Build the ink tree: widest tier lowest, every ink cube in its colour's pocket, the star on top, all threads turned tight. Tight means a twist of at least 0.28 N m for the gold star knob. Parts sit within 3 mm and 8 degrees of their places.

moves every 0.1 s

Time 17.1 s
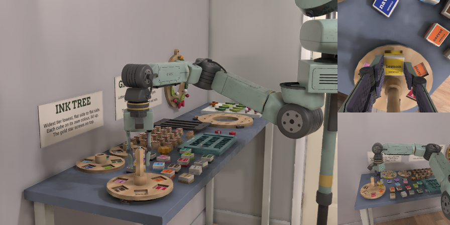C511 R478595544500600500599500510033e532540616

hold
hold
R500506500
R500512500
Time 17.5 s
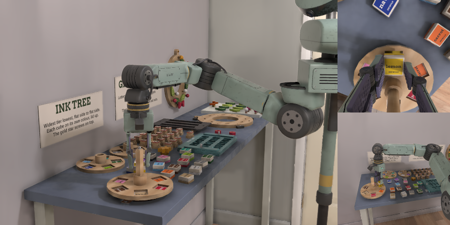C511 R478597544500600500599500510033e532540616

R500513500
R500510500
R500507500
R500506500
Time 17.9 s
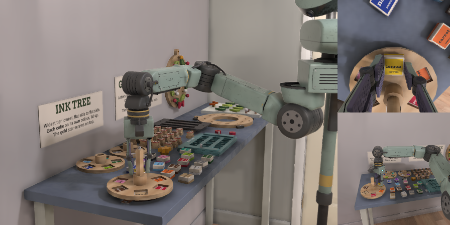C511 R478601544500600500599500510033e531543617

hold
R500501500
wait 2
R500501500500500500510
R500501500500500500508
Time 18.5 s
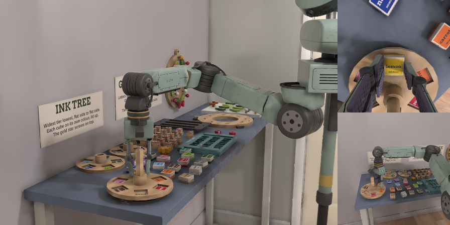C511 R478601544500600500599500510035e531543617

hold
hold
R501494500
R503485501
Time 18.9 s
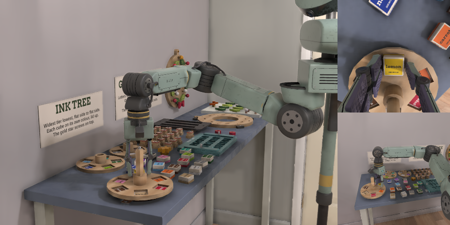C511 R478601544500600500599500510042e531543617

R509481502500504500500
R519485503500510500500
R527490504500515500500
R531493505500518500500e514499516
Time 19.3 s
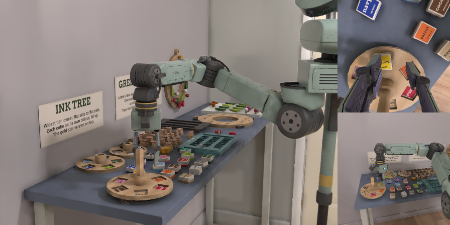C511 R485595545500600500600500498042e536538620

R532495505500519499500e512506517
R532497505500520499500e514501516
R532497505500520499500
R533498505500520499500e517493513
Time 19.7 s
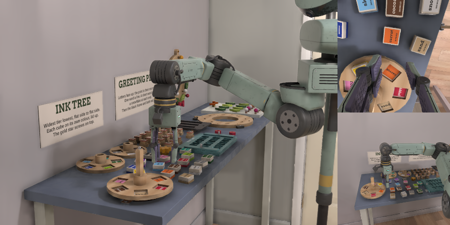C511 R498593547500600500595500470042e542537626

R531500505500518499500e512505514
R529503505500516500500e510509513
R524506504500512500500e509506511
R515510502500507499500
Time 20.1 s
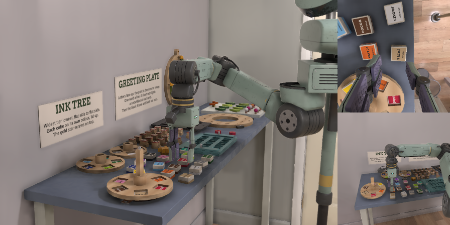C511 R510594549499600500586501449042e547539632

R508510501
hold
hold
hold
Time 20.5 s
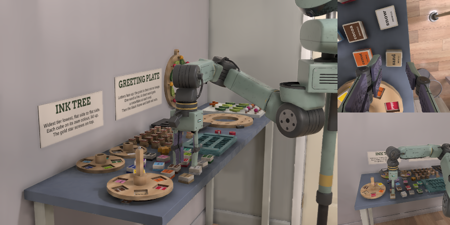C511 R513596549500600500584500446042e547540633

R500507500
R500515499
R500521499
R500521500
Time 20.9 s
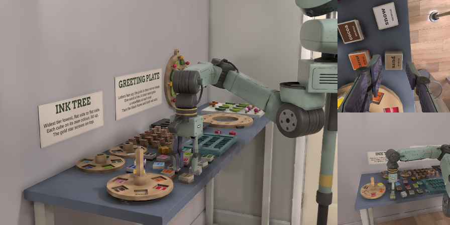C511 R512601549500600500585500447042e546542633

R500517500
R500511500
R500506500
hold
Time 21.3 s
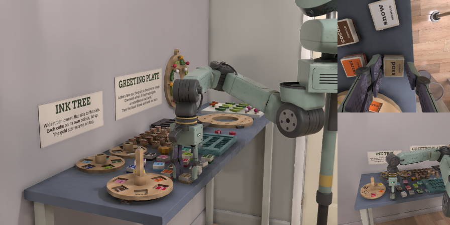C511 R513607549500600500585500447042e546544633

hold
hold
R500499500500500500476
hold
hold
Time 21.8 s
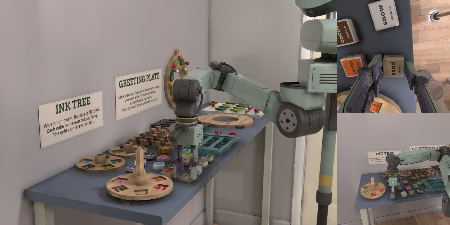C511 R513607549500600500585500447035e546544633

hold
hold
hold
hold
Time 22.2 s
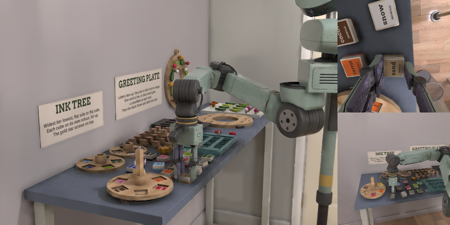C511 R513607549500600500585500447034e546544633

hold
R500495500
R500485500
R498476495500498500500
